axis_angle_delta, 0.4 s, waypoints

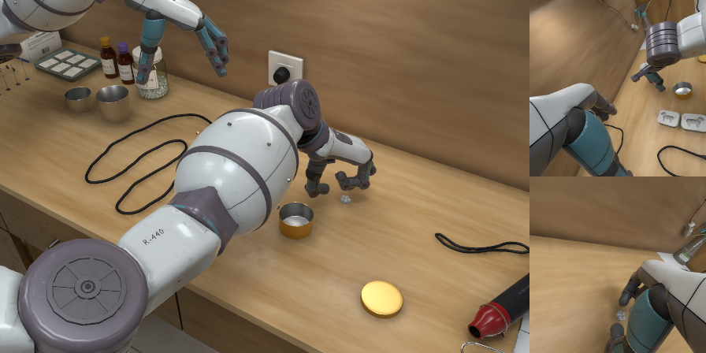R 961 130 18, 0 0 -100, 100 0 0, 19, tips 24 30 133, 26 85 135, 8 55 93. L 701 302 223, 0 0 -100, -100 0 0, 119, tips 22 14 152, 30 -130 154, 6 -130 154. Camera 649 -553 691, 18 74 -65, 97 -24 0

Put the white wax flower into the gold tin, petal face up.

right position: 0.8 -0.3 -0.7; rotation: 0.42 -0.62 -0.66 0.1; gripper: 1.8; thumb: 0.0 0.1 0.0; index: -0.1 0.0 0.0; middle: 0.0 -0.1 0.0
left position: 0.0 0.0 0.0
